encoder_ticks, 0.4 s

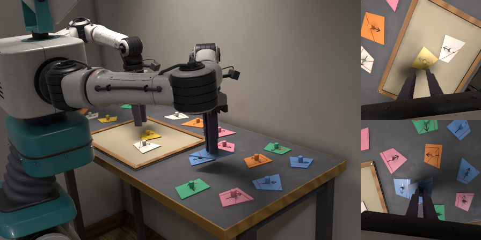R joints 94 64 -91 117 -88 91 -115, 400 -286 62, 0 0 -100, -22 -97 0, 12. L joints 101 31 -100 116 -83 82 -148, 376 88 56, 1 0 -100, -78 -62 0, 32. Torso joints 330. Base. Camera -228 -1142 515, 50 80 -33, 83 -55 -8
3113,2779,1011,3376,1052,3086,744,12,3200,2397,908,3363,1098,2977,366,32,330,0,0,2048

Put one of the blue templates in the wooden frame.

3123,2572,1008,3345,1068,3074,941,0,3218,2575,891,3460,1089,2995,420,32,330,0,0,2048
